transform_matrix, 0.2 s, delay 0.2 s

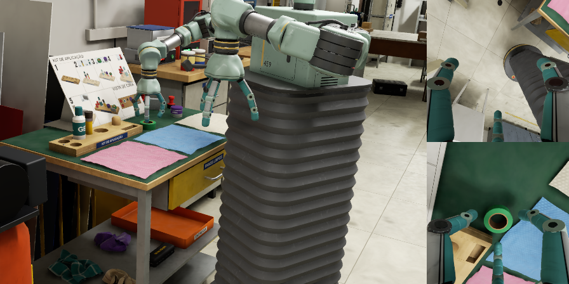R 244 -568 853, 0 0 -100, -49 87 0, 81, tips 0 -49 147, 42 24 146, -42 24 147. L 417 176 1065, 0 0 -100, 0 -100 0, 142, tips 0 82 147, 71 -41 147, -71 -41 147. Base. Camera 1109 1166 1382, -54 -79 -31, -84 54 6
right matrix: -0.872 -0.489 -0.003 0.244 -0.489 0.872 0.001 -0.568 0.002 0.002 -1.000 0.853; gripper: 0.081; thumb: 0.000 -0.049 0.147; index: 0.042 0.024 0.146; middle: -0.042 0.024 0.147
left matrix: 1.000 0.001 -0.002 0.417 0.001 -1.000 0.000 0.176 -0.002 0.000 -1.000 1.065; gripper: 0.142; thumb: 0.000 0.082 0.147; index: 0.071 -0.041 0.147; middle: -0.071 -0.041 0.147
base: 0.000 0.000 0.000

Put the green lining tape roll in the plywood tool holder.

right matrix: -0.873 -0.488 -0.002 0.243 -0.488 0.873 0.000 -0.568 0.002 0.001 -1.000 0.821; gripper: 0.082; middle: -0.043 0.025 0.147
left matrix: 1.000 0.001 -0.002 0.417 0.001 -1.000 0.001 0.176 -0.002 -0.001 -1.000 1.065
